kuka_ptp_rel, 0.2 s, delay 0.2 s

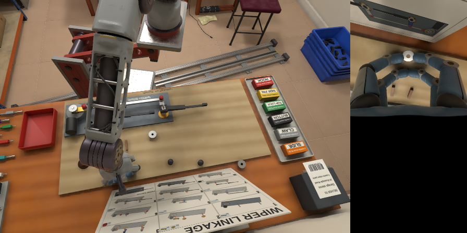R joints 94 57 71 0 52 54, 245 -698 807, 0 0 -100, -85 -53 0, 16, tips 19 -16 131, 18 16 131, -18 5 130, -18 -7 130. Torso joints 381. Base. Camera 405 -814 1508, 0 46 -89, 99 11 5

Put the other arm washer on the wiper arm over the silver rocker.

PTP_REL {A1 -0.55, A2 -3.39, A3 4.04, A4 -0.30, A5 -0.53, A6 -4.59}
GRIP(1.1)
SET_thumb({thumb_x 0.0, thumb_y 1.4, thumb_z 0.2})
SET_index({index_x 0.0, index_y -2.7, index_z 0.3})
SET_middle({middle_x 0.0, middle_y -1.7, middle_z -0.4})
SET_ring({ring_x 0.0, ring_y 1.9, ring_z -0.4})
